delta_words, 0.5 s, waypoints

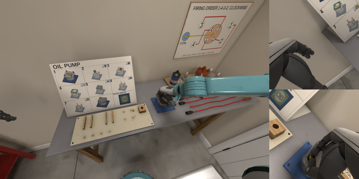R 164 419 326, 1 100 -1, -39 1 92, 2, tips 18 34 106, 18 58 109, 6 44 63. L -473 330 116, 0 100 0, 25 0 -97, 96, tips 15 12 123, 21 -106 124, 4 -106 125. Base. Head -14 44. Camera 481, 0 70 71, 100 0 0

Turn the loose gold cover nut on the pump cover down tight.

R right 1 near 2 cw 66 close 2t501510495i502488493m500500500 L right 0
